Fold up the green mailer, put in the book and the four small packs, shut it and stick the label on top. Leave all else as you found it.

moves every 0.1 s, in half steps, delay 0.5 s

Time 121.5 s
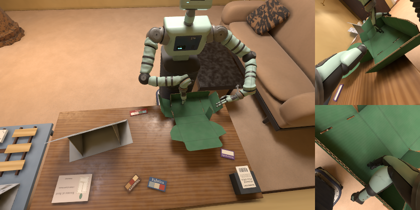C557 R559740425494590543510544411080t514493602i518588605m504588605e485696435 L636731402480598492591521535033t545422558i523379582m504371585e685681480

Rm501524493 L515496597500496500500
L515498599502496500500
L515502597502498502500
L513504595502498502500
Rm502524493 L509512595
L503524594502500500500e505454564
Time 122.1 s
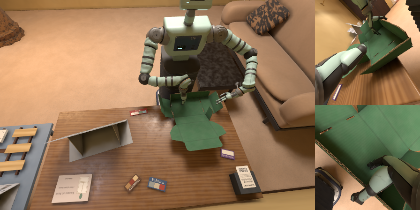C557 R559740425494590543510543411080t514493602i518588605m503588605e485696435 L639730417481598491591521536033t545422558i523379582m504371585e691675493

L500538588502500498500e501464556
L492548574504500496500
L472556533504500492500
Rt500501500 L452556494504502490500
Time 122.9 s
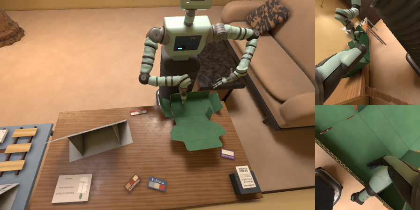C557 R559740425494590543510543411080t514493602i518588605m503589605e485696435 L641738454483598492590519539033t545422558i523379582m504371585e694664519

L486498429500506500500m499500501
L473498433500506500500m497502503
L457500444m495503504
L444502457500502498500m494501501
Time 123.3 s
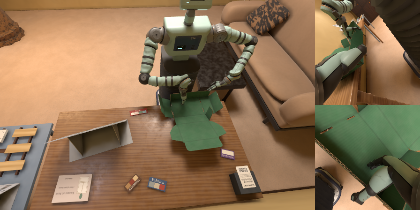C557 R559740425494590543510543411080t514494602i518588605m503589605e485696435 L632744446487599494591515538033t545422557i523379582m504372585e693673508

Rm502524493 L437502477m496498497
L432502495m499494493
L431504513i500499498m503494494
L447504521i500495492m504498498
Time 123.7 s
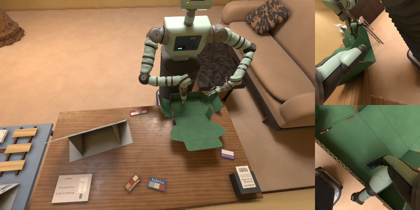C557 R559740425494590543510544411080t514494602i518588605m503589605e485696435 L627743431486599495593515533032t545422558i523379582m504373588e689681495

L506502500m503502502
Rt499501501 L563502481i502494492
L590504499500498500500i503495492m501499498
L590506533498496502500i502498496
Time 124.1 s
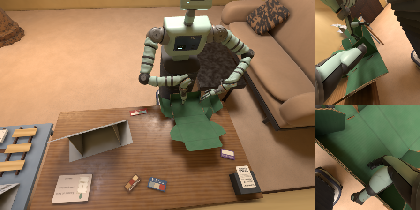C557 R559740425494590543510544411080t514494602i518588605m503589605e485696435 L613743428487599496594514532034t545422557i522380582m500370585e685686488

Rt500502500 L565512567498490504500i500502503
L536516590498484506500i499503504m500497496
L523518599498480506500i499503503
Rm502523493 L517518593498480506500i499503503
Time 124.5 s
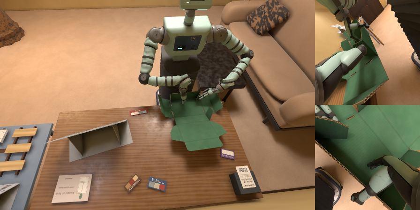C557 R559740425494590543511543411080t514492602i518588605m504589605e485696435 L618743428487599495593514533034t544422558i523376577m503373588e688681493

L509514557498488504500
L501508516500496502500
hold
L500504496
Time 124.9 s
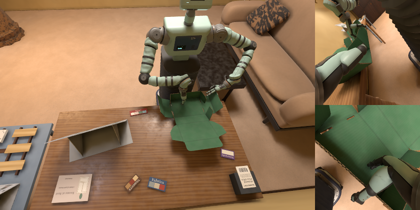C557 R559740425494590543510543411080t513493602i518588605m503589605e485696435 L631745445484598492589519541034t545422558i523378579m504373588e693672512

hold
hold
hold
hold
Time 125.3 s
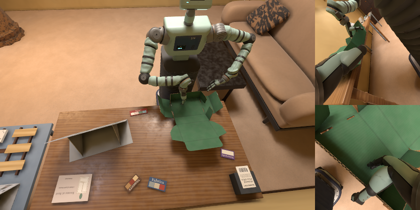C557 R559740425494590543510544411080t513493602i518588605m503589605e485696435 L632747455482598489585522548033t545422558i523380581m504373588e693670520

Rm502522494 L498502496
L496502496
hold
L498504496
hold
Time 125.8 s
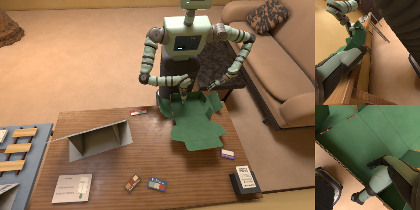C557 R559740425494590543510544411080t513493602i518588605m503589605e485696435 L633747455482598489585521548033t545422558i523380581m504372588e693670520

hold
hold
hold
hold
Rm502521494
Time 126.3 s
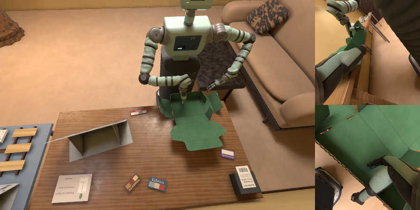C557 R559740425494590543510544411080t513493602i518588605m503589605e485696435 L632747455482598489585521548033t545422558i523380581m504372587e693670520

hold
hold
hold
hold
Rt501500500
Rm502521495
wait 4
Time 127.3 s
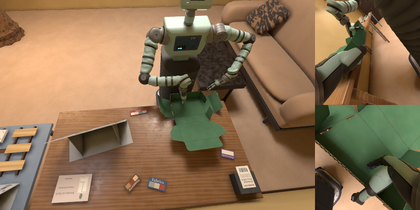C557 R559740425494590543510543411080t514493602i518588605m503589605e485696435 L632747455482598489585521548033t545422558i523380581m504372587e693670520

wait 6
Rt500501501
Rm503522494
hold
Rt500502500
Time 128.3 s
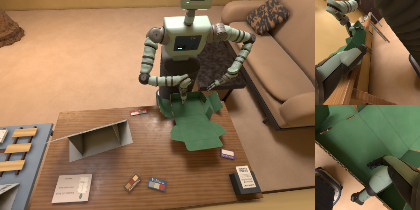C557 R559740425494590543510543411080t514492602i518588605m503589605e485696435 L632747455482598489585521548033t545422558i523380581m504372587e693670520

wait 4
L496528506500486500500
L493552514502470500500
Rt499501500 L493556514500466500500
Rm502522493 L489554513500468500500
L486552509500468500500
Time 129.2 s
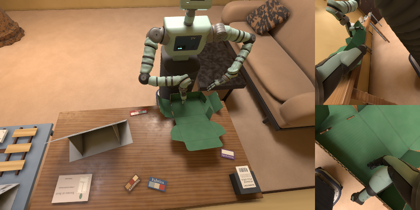C557 R559740425494590543510543411080t514493602i518588605m504589605e485696435 L632747455482598489585521548033t545422558i523380581m504372587e693670520

L488550497500466498500m500499498
L482534463500468498500
Rm502522494 L473516435500474498500
L480506451500484498500
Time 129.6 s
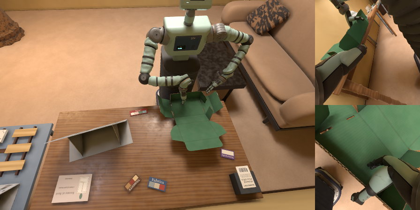C557 R559740425494590543510543411080t513493602i518588605m504589605e485696435 L630758458484598486571522567033t545422558i523380581m504372587e689677524

hold
Rm502521494 L500502494500498498500
hold
Rm502521495
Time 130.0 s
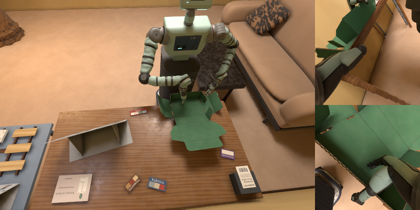C557 R559740425494590543510544411080t513493602i518588605m504590604e485696435 L626765452487598482554522581033t545422558i523380581m504373588e671699538

hold
Rt500500501 L498502496
L498478494500502500500
L497450488500506500500
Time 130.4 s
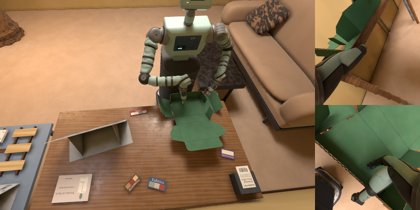C557 R559740425494590543510543411080t513493602i518588605m504589605e485696435 L625764449489598482552521583032t545422558i523380581m504373588e667702538

L501442476500514500500e539474472
L504444462500524500500i500498498e561462443
L500452456502530502500i499495495
Rt500501500m502518495 L496462454502532502500i499494493
Rm502517495 L490468451500534502500i498492490
Rm502516496 L482474451500534502500i500493490
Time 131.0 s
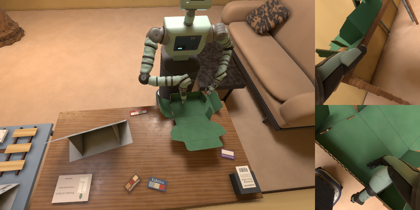C557 R559740425494590543510543410080t513493603i518588605m504590605e485696435 L625755447488598482557521579031t545422558i523382584m504373588e672699536

L474480453500534500500i501495492
Rm502515496 L470486458500532500500i504495492
L498502498500510502500i506495492
Rt499501500m502515496 L532520544500486502500i507495492
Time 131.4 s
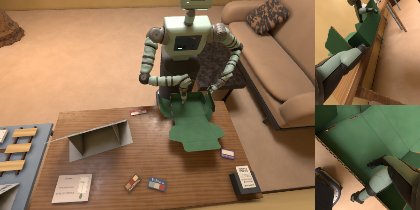C557 R559740425494590542510543410080t514493603i518588605m503593605e485696435 L625747439485598486572521566032t545422558i521380583m504373588e684690517

L536530572500478500500i506497493
Rm502515497 L528534582500478498500i503500499e499478594
L528522582500482498500i499505507e499466590
L536504580502486500500i495508512e508438577
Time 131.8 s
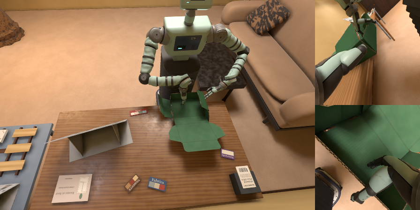C557 R559740425494590542510543410080t514493603i518588605m503591605e485696435 L621743432482598489585521549035t545422558i523375575m504373588e686689506

Rm502513497 L542488576502490500500e513418563
L543480568500492498500i497503505
Rm501513498 L528488541
Rm501512498 L509498512i499500500
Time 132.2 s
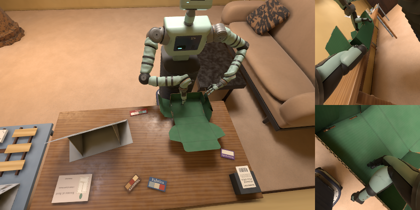C557 R559740425494590543510543410080t514494602i518588605m504592604e485696435 L629748450484598486576522561036t545422558i528374572m504373588e687683526

hold
Rm501511499
hold
Rt499500500m501511499
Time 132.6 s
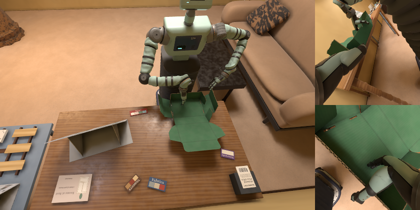C557 R559740425494590543510543410080t514494602i518588605m504592604e485696435 L637745464485598485572521566033t545422558i523379581m504373588e688668538

Rm501510499
hold
hold
Rm501510499
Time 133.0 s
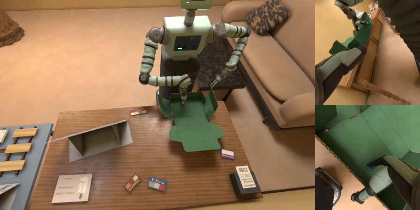C557 R559740425494590542510543410080t514494602i518588605m503592605e485696435 L637745464485598485572521566033t545422558i522380582m504372588e688668538

Rm501509499
hold
hold
hold
Rt499501500m501508500
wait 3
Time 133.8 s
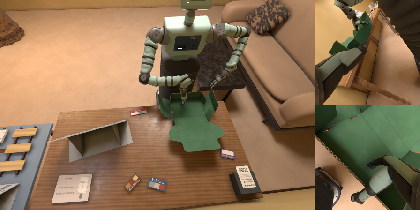C557 R559740425494590542511543410080t513493602i518588605m503591605e485696435 L637745464485598485572521566033t545422558i522380582m504372587e688668538

Rm501508500
hold
Rm501507500
hold
hold
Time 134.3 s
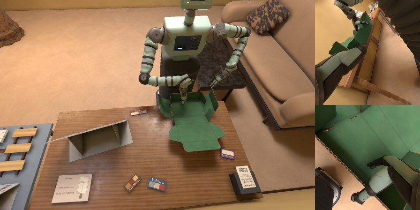C557 R559740424494590542511543410080t513493602i518588605m503591605e485696435 L637745464485598485572521566033t545422558i522380582m504372587e688668538

hold
hold
hold
Rm501506500
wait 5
Rm501505500
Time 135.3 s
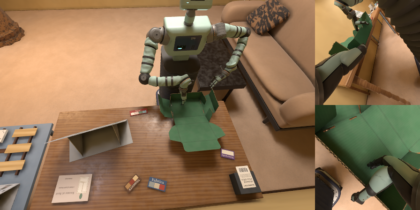C557 R559740424494590542511543410080t513493602i518588605m503591605e485696435 L637745464485598485572521566033t545422558i522380582m504372587e688668538

hold
hold
hold
hold
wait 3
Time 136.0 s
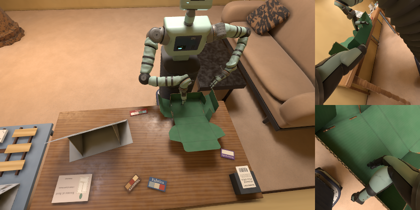C557 R559740424494590542511543410080t513493602i518588605m503591605e485696435 L637745464485598485572521566033t545422558i522380582m504371586e688668538

Rm501504501
Lm500499499
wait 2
Lm500501500
Lm500501500
hold
Lm500499499
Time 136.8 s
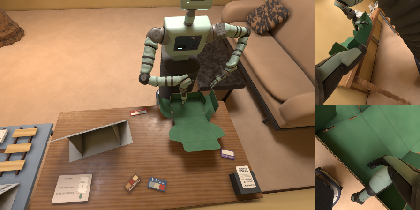C557 R559740424494590542511543410080t513493602i518588605m503590605e485696435 L637745464485598485572521566034t545422558i522380582m504371586e688668538

Rm502503501
hold
hold
Rm501503502
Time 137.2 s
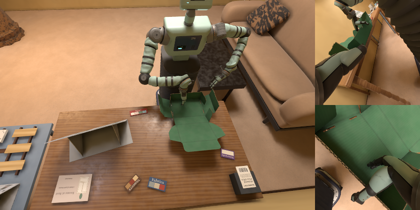C557 R559740424494590543511543410080t513493602i518588605m503590605e485696435 L637745464485598485572521566033t545422558i522380582m504371586e688668538

hold
hold
hold
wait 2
Rt503502502
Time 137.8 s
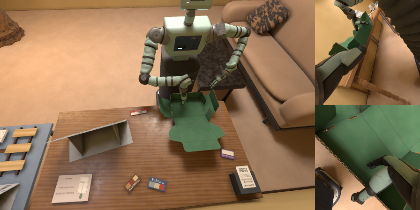C557 R559740424494590542510543410080t513493602i518588605m504590605e485696435 L637745464485598485572521566034t545422558i522380582m504371585e688668538

Rt512515502
Rt512516502
hold
hold
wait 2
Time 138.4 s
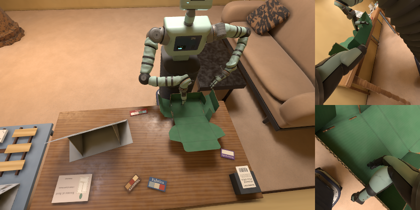C557 R559740424494590542511543410080t515493603i518588605m504590606e485696435 L637745464485598485572521566034t545422558i522380582m504371585e688668538

hold
hold
hold
hold
